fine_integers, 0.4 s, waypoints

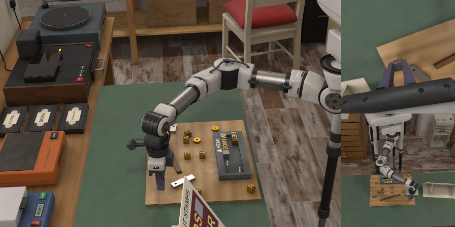R 832 9 56, -1 0 -100, -36 -93 0, 20. Base. Camera 1080 1266 1150, -19 -81 -55, -96 26 -5
83215,871,5596,30856,-5677,-69,2037,0,0,0

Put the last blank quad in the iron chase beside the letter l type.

78046,-1517,8364,31395,-1135,-100,17,-4,12,0
